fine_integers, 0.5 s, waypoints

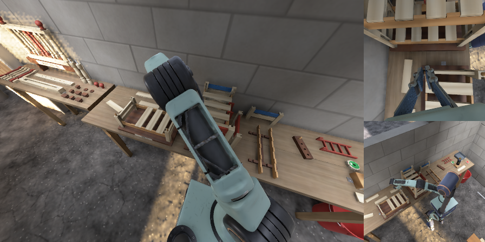R 481 370 162, 10 -33 -94, -96 -29 0, 9. Base. Camera -11 161 713, 57 21 -80, 35 -94 0
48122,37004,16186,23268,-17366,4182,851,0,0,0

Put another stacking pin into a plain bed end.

48123,36984,16068,23258,-17357,4189,2171,-3,4,0
